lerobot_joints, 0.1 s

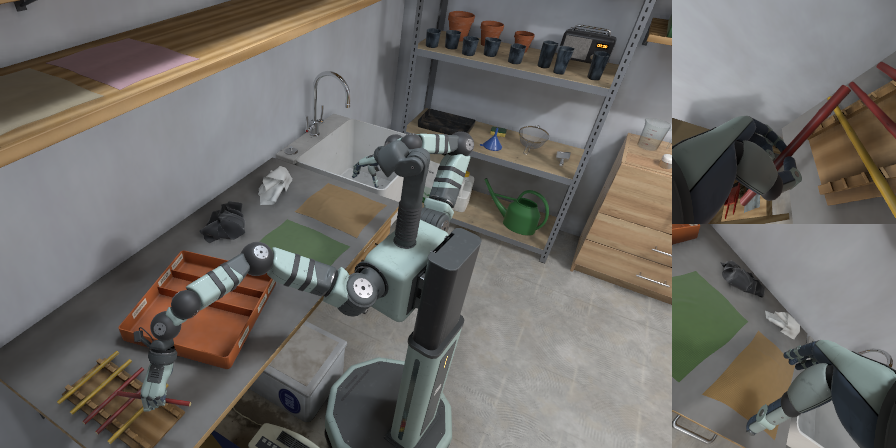R joints 170 52 68 128 84 -28 -16, 361 -220 1105, 1 1 -100, 100 0 1, 81, tips 13 -10 103, 18 89 104, 3 90 105, -11 90 102. L joints 119 28 -90 68 -42 -37 88, 277 744 957, -1 1 -100, 50 -87 -1, 3, tips 15 -28 90, 15 -49 91, 5 -38 54, -8 -35 49. Torso joints 624. Base. Camera -442 978 2039, 48 -62 -62, -77 -63 3
{"right_j1.pos": 170.4, "right_j2.pos": 51.5, "right_j3.pos": 68.2, "right_j4.pos": 128.4, "right_j5.pos": 83.9, "right_j6.pos": -28.3, "right_j7.pos": -16.3, "right_grip.pos": 100, "right_thumb_x.pos": 12.5, "right_thumb_y.pos": -10.3, "right_thumb_z.pos": 103.3, "right_index_x.pos": 17.8, "right_index_y.pos": 89.0, "right_index_z.pos": 104.3, "right_middle_x.pos": 3.3, "right_middle_y.pos": 89.6, "right_middle_z.pos": 105.3, "right_ring_x.pos": -10.5, "right_ring_y.pos": 89.9, "right_ring_z.pos": 102.2, "left_j1.pos": 119.1, "left_j2.pos": 27.6, "left_j3.pos": -89.6, "left_j4.pos": 67.8, "left_j5.pos": -42.4, "left_j6.pos": -36.9, "left_j7.pos": 88.4, "left_grip.pos": 4, "left_thumb_x.pos": 14.7, "left_thumb_y.pos": -27.5, "left_thumb_z.pos": 89.7, "left_index_x.pos": 15.3, "left_index_y.pos": -48.8, "left_index_z.pos": 91.0, "left_middle_x.pos": 5.4, "left_middle_y.pos": -37.6, "left_middle_z.pos": 54.1, "left_ring_x.pos": -8.3, "left_ring_y.pos": -34.8, "left_ring_z.pos": 48.6, "t1.pos": 623.9, "forward.pos": 0.0, "left.pos": 0.0, "turn_left.pos": 0.0}

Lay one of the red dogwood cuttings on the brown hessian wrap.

{"right_j1.pos": 170.4, "right_j2.pos": 51.7, "right_j3.pos": 68.3, "right_j4.pos": 128.6, "right_j5.pos": 83.8, "right_j6.pos": -28.2, "right_j7.pos": -16.1, "right_grip.pos": 100, "right_thumb_x.pos": 12.5, "right_thumb_y.pos": -10.3, "right_thumb_z.pos": 103.3, "right_index_x.pos": 17.8, "right_index_y.pos": 89.0, "right_index_z.pos": 104.3, "right_middle_x.pos": 3.3, "right_middle_y.pos": 89.6, "right_middle_z.pos": 105.3, "right_ring_x.pos": -10.6, "right_ring_y.pos": 89.9, "right_ring_z.pos": 102.2, "left_j1.pos": 118.5, "left_j2.pos": 22.9, "left_j3.pos": -90.5, "left_j4.pos": 72.4, "left_j5.pos": -45.1, "left_j6.pos": -30.9, "left_j7.pos": 83.0, "left_grip.pos": 1, "left_thumb_x.pos": 15.2, "left_thumb_y.pos": -30.4, "left_thumb_z.pos": 88.6, "left_index_x.pos": 16.1, "left_index_y.pos": -46.5, "left_index_z.pos": 89.8, "left_middle_x.pos": 5.4, "left_middle_y.pos": -37.6, "left_middle_z.pos": 54.0, "left_ring_x.pos": -8.3, "left_ring_y.pos": -34.8, "left_ring_z.pos": 48.5, "t1.pos": 624.7, "forward.pos": -0.1, "left.pos": 0.1, "turn_left.pos": 0.0}
